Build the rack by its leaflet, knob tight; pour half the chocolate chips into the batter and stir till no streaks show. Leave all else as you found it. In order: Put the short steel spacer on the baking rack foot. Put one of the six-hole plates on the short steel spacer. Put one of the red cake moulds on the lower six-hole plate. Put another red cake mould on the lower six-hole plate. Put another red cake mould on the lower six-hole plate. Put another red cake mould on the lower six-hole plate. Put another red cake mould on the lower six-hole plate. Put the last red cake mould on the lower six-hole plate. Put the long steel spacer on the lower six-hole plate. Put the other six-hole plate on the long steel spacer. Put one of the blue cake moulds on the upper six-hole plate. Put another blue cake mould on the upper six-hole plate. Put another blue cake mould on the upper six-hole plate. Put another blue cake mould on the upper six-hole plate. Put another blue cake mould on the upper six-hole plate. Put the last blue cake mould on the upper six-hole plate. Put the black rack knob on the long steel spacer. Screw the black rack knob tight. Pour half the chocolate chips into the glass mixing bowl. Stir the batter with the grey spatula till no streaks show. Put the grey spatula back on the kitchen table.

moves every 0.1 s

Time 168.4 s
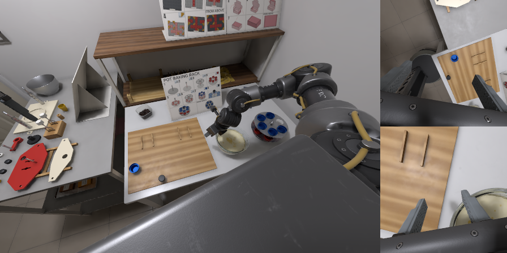C554 R528656353476593527574500567063e604567349 L390569293500600500531500595110e376485232 E474554

R431504473499481500500
R432505473500481500500e431512521
R432506473500481500500e429511516
R433507473500481500500e431511510
R433509473500481500500e433513504
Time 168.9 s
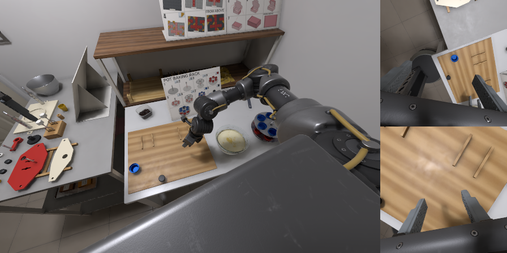C554 R495659340470594517549500587063e570573358 L391569293500600500531500595110e376485232 E474554

R433509472500481500500e434513499
R434510472500481500500e436512494
R434510473500481500500e438511490
R433511473500481501500e439510486
R434511473500481501500
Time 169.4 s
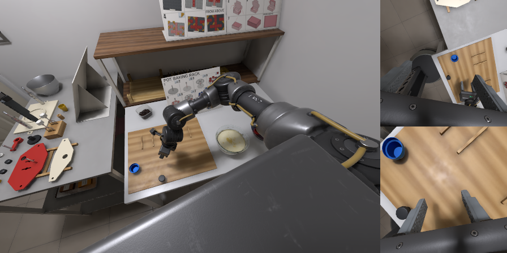C554 R462664327466594507519500598063e539579354 L391569293500600500531500595110e375486232 E474554

R434511472500481500500
R434510473500481500500
R434510473500482501500e442503471
R438510475500483501500e444500468
R448511479500485501500
